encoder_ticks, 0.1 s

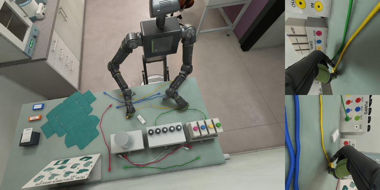R joints 3 44 -20 102 9 -41 -17, 507 -365 13, 45 -53 -72, 77 64 1, 7, tips 15 31 124, 15 63 126, 7 43 74, -10 40 66, -22 39 60. L joints 26 4 -46 83 -36 -98 27, 493 165 13, -8 71 -70, -99 -12 -1, 7, tips 15 -32 124, 15 -63 126, 7 -43 74, -10 -40 66, -22 -39 59. Torso joints 461. Base. Camera 867 -200 1175, -42 -1 -91, 14 99 -7
2080,2546,1826,3211,2150,1584,1860,7,15,31,124,15,63,126,7,43,74,-10,40,66,-22,39,60,2340,2096,1525,2987,1643,928,2361,7,15,-32,124,15,-63,126,7,-43,74,-10,-40,66,-22,-39,59,461,0,0,2048

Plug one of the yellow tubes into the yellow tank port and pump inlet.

2080,2548,1825,3210,2154,1582,1860,0,15,34,124,16,56,125,6,43,74,-10,40,66,-21,39,60,2339,2096,1525,2987,1645,928,2361,0,15,-36,124,16,-55,125,7,-43,73,-10,-40,66,-22,-39,59,461,0,0,2048
